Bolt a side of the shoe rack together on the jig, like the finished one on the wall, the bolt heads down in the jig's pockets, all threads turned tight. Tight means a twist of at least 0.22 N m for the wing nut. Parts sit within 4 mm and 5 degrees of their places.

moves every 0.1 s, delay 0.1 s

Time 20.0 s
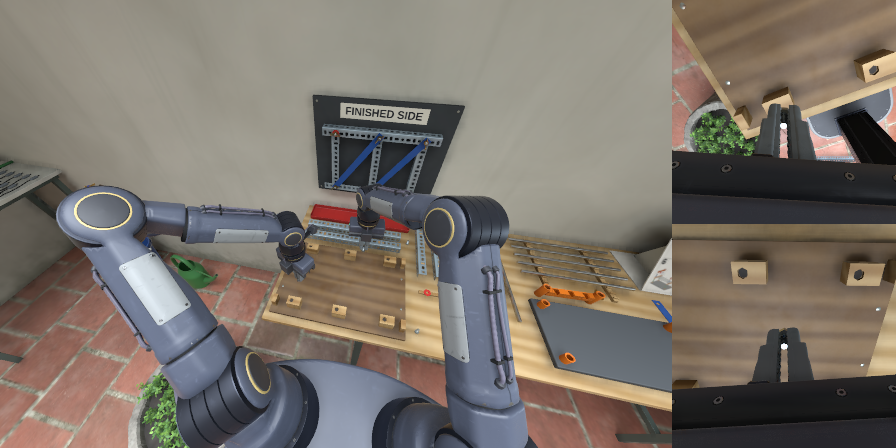C547 R523660370500600499599500489006e547562306 L469660341501600500577499436006e408563310

hold
hold
hold
hold
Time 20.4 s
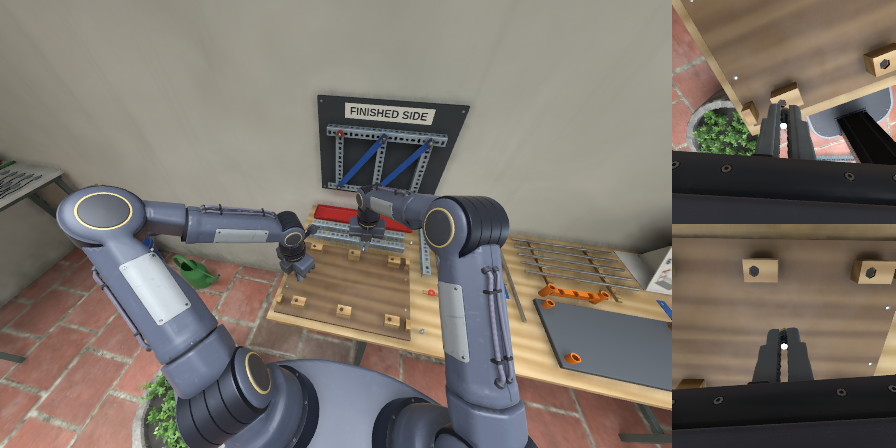C547 R523660370500600499599500489006e547562306 L470660341501600500577499436006e409563310

hold
hold
hold
R496505507 L497506495500482500500
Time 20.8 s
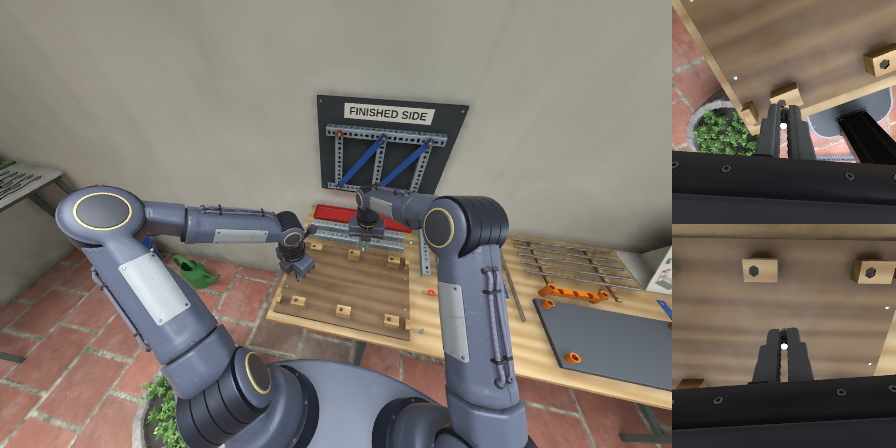C547 R523660370500600499599500489006e547562306 L469660341501600500577499436006e408563310

R491511516500501500500 L493513491500463500500
R487517523 L490519489500456500500e503496499
R486520526 L489521487500455500500e502499501
R487522523501501500500 L490522489500456501500e504501504
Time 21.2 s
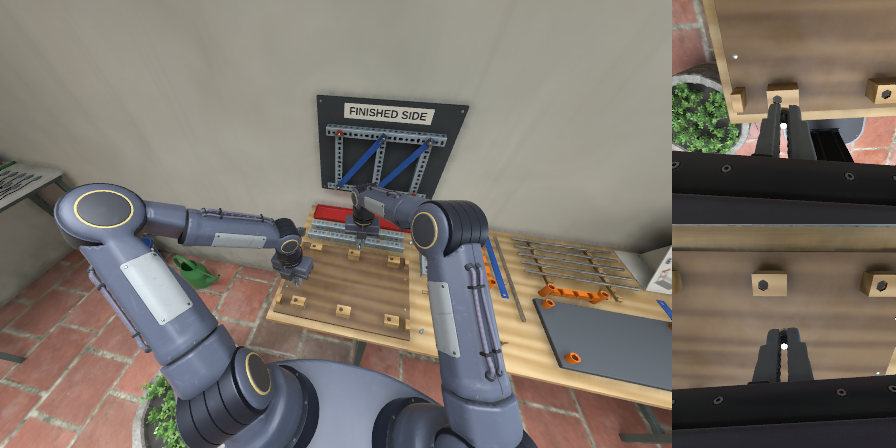C547 R520663375500600499599500489006e543569311 L467664339501600500594499466006e409561309

R491521517 L493520492500459501500e506502507
R496518509 L497517494500474500500
R499514503 L499513497500490500500
R500508499 L501508498
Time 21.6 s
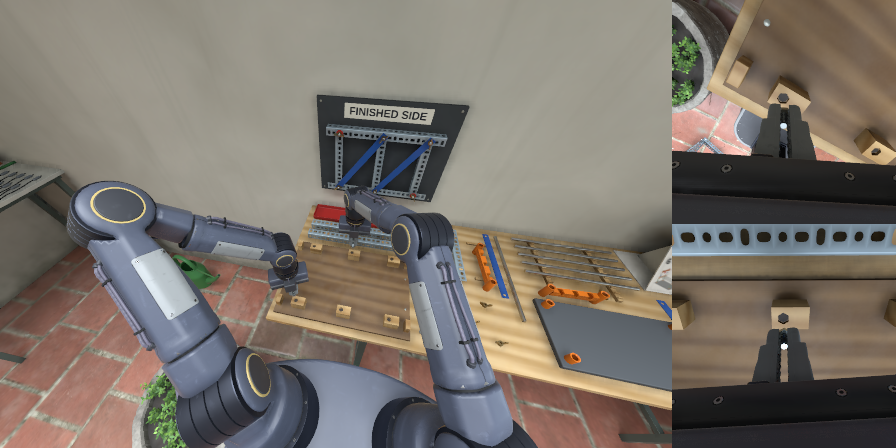C547 R515673384500600499599500488006e539582317 L463674334500600500596500528006e411562311

L501502499
hold
R501498499
R501500499 L501500499
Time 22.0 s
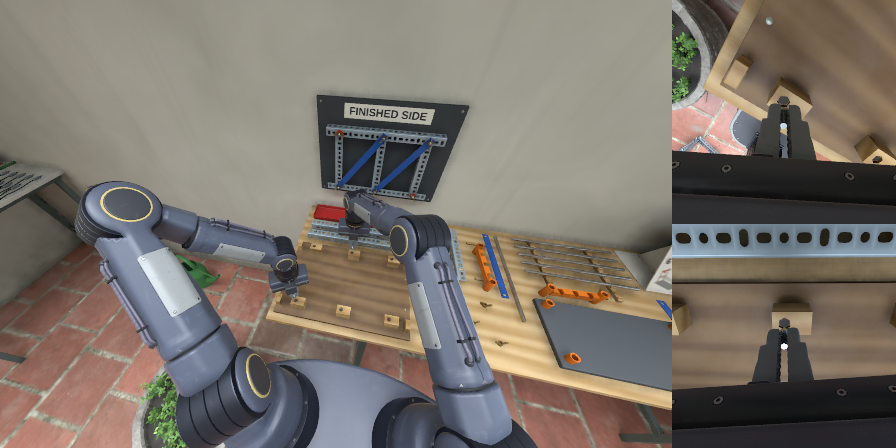C547 R515676384500600500599500488006e539583317 L463676334500600500596500530006e411563312

R501507499499499500500 L501507500500499500500
R501514499499498500500 L500514500
R501514499500498500500 L500514500
R501509499 L500509499
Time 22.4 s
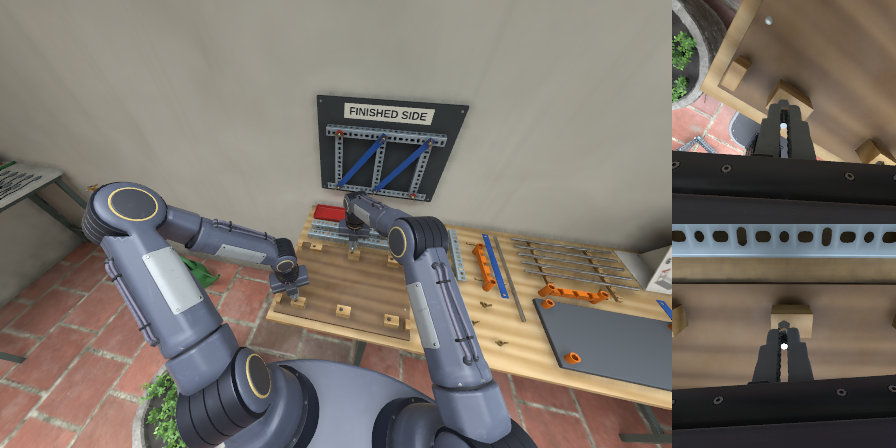C547 R515679384500600499599500489006e538586318 L463679335500600500595500530006e411565315

R501505498 L501506498
R501504499 L501505499501500500500
R501504499 L501504499
R501504499 L501503499
